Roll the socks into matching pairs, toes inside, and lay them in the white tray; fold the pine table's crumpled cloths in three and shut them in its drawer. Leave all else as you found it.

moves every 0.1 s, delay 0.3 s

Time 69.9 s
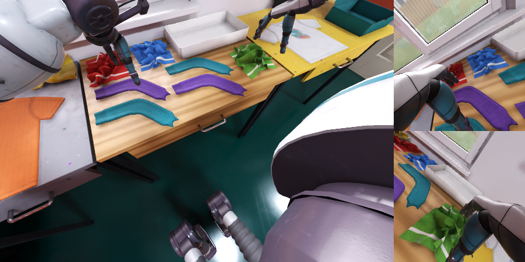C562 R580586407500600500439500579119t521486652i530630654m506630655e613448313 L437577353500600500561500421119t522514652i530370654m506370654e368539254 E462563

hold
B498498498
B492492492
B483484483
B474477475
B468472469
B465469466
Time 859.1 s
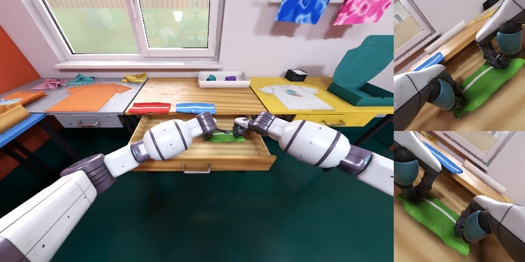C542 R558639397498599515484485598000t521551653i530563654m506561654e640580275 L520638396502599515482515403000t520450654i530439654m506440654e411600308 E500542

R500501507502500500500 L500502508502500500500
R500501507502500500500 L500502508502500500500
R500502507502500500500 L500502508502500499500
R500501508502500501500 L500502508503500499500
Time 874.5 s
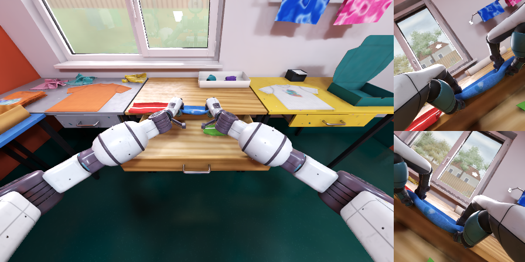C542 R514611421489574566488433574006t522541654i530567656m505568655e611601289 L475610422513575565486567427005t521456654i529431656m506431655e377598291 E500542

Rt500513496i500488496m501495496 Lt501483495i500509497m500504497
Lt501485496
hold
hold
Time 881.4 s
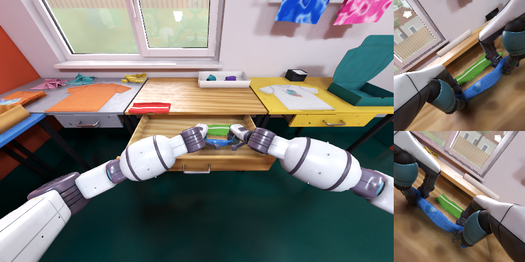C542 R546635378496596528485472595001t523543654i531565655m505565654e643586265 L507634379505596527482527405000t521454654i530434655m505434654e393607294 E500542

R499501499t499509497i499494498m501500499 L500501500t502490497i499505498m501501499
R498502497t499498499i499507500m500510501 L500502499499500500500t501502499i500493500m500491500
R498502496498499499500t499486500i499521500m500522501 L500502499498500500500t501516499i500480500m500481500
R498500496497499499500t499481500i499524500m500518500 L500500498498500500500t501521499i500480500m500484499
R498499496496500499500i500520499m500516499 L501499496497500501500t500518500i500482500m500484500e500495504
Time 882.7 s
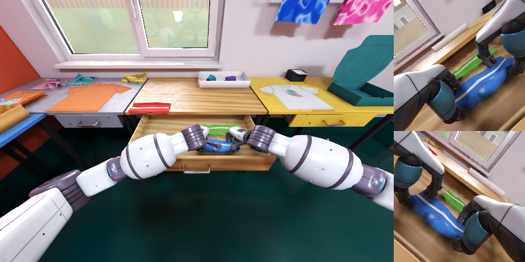C542 R544636371497599515484485598046t521524653i530591655m506591654e643584267 L508635372503599515482515403046t521476653i530409655m505409654e394605296 E500542

R500487500495500499500 L500487501495500501500
R500483500495500499500 L500483500495500500500e503489510
R500482500496500499500 L500482500496500500500e503488510
R500487501 L501487500
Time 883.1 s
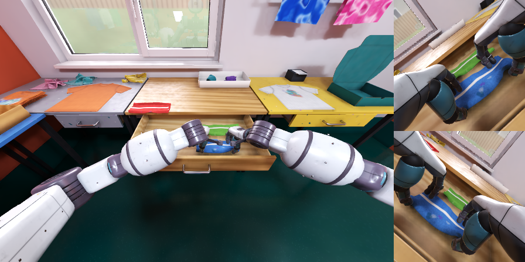C542 R544633370499600508484492598046t521524653i530591655m506591654e643581270 L508632371501600508482508402047t521476653i530409655m505409654e396603299 E500542

R500495500499500500500
L500500500
hold
R501500502
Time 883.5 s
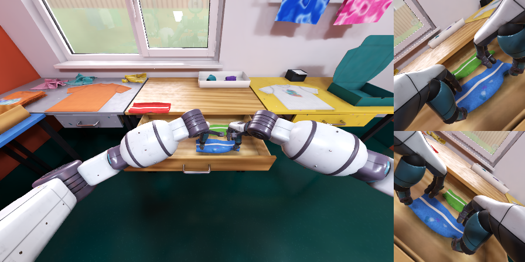C542 R544627370500600503484497599046t521524653i530591655m506591654e643578272 L508626371501600503481503402047t521476653i530409655m505409654e396600302 E500542

R504502508502500500500
R507503514505500501500
R509505516506500501500
R509505515505500501500
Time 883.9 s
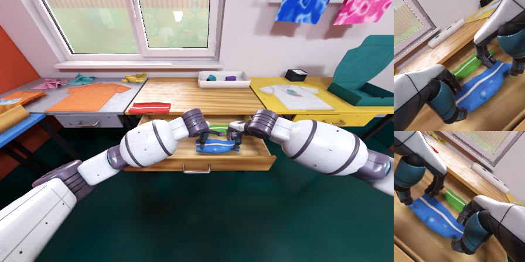C542 R544627370499600503484497599046t521524653i530591655m506591654e643578272 L508626371501600503481503402047t521476653i530409655m505409654e396600302 E500542

R506506511504500501500
R505506508504500501500
R503508504504500500500
R502510502503500500500
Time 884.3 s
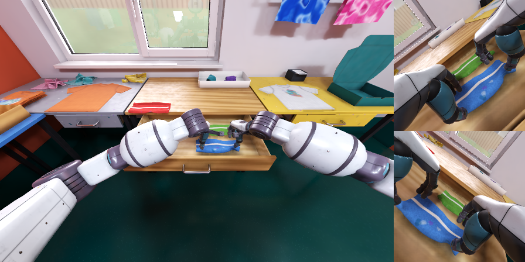C542 R548629377498599510484490598046t521524653i530591655m506591654e643580270 L508626371501600503481503402047t521476653i530409655m505409654e396600302 E500542

R501513500
R501513500502500501500
R501512500e501503497
R502510500501501500500e501501498
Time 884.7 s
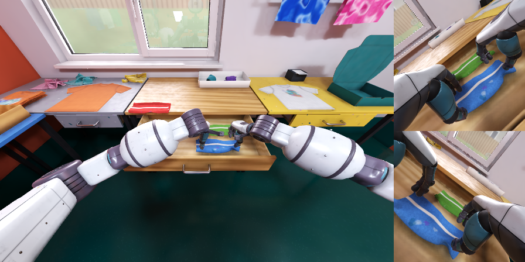C542 R549633379498599515484485598046t521524653i530591655m506591654e643582268 L508626371501600503481504402047t521476653i530409655m505409654e396600302 E500542

R501506501
R500504500
R500502500t500501500
hold
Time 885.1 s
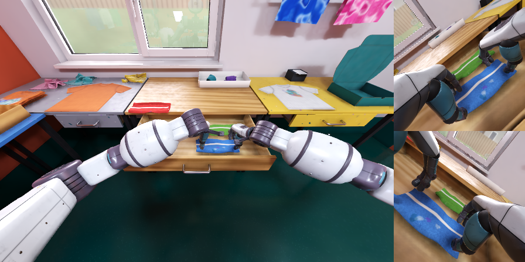C542 R549637379497599516485483597046t521524653i530591655m506591654e643583267 L508626371501600503481504402047t521476653i530409655m505409654e396600302 E500542

R499498500501500500500
R498494501
R497488502501500500500
R495483503502500500500
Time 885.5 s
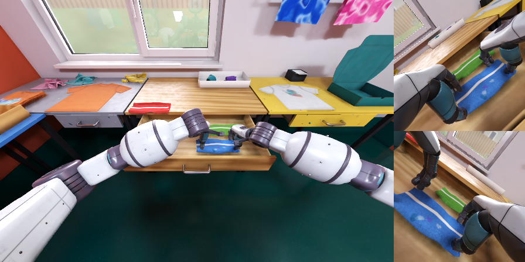C542 R549637379497599517485483597046t521525653i530591655m506591654e643583267 L508626371501600503481503402047t521476653i530409655m505409654e396600302 E500542

R494478503502500501500
R494477503502500501500
R496484502
hold
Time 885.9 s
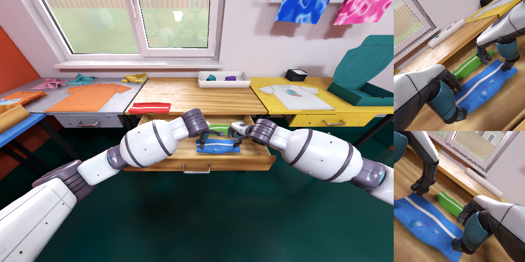C542 R547631380497598519485481597045t521525653i530591655m506591654e643582269 L508626371501600503481503402047t521476653i530409655m505409654e396600302 E500542

hold
hold
R496495501502500500500t500498500i500502500m500502500 L495494504502500500500t500502500i500498500m500498500
R491488502504500500500 L489488509505500500500
R484481503505500501500t500498500m500502500e495499508 L481481514508500499500
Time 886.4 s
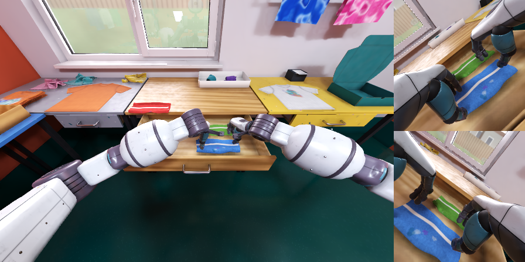C542 R546627380496598520485480597045t521525653i530591655m506591654e643582269 L508626371501600503481503402047t521476653i530409655m505409654e396600302 E500542

R479477504506500501500 L476478517510500498500
R473476505508500501500 L470476518511500498500
R469479506508500501500 L466478518511500498500e469490486
R464482507507500501500 L462481516511500498500e466489483
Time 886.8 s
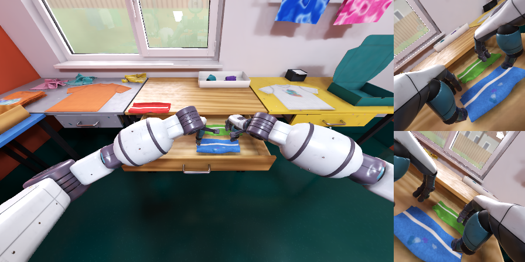C542 R540620382495596527485473595049t521523653i530593655m506593654e641582272 L501619377502599514482514403050t521477653i530407655m505407654e390597300 E500542

R461484508506500501500 L459484514510500498500e465491479
R458486507506500501500 L457487512509500498500e465492476
R456487508506500501500 L456486511508500498500e465490475
R453488507505500501500 L455487509508500499500e466489473
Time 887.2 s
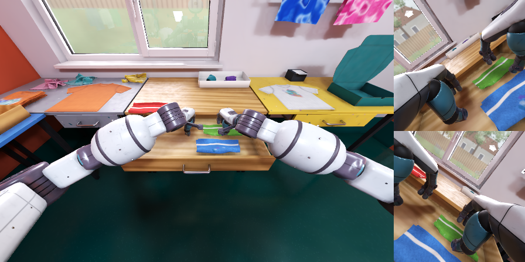C542 R528612385494593535485464592049t521523653i530593655m506593654e635585278 L488611384505596527482528406050t521477653i530407655m505407654e380594295 E500542

R451489508505500501500 L453488509508500499500e466488471
R449490508505500501500 L452490508507500499500e467488470
R449492509505500500500 L451491508507500498500e468487470
R448492510505500500500e456508524 L451493508506500498500e471486470
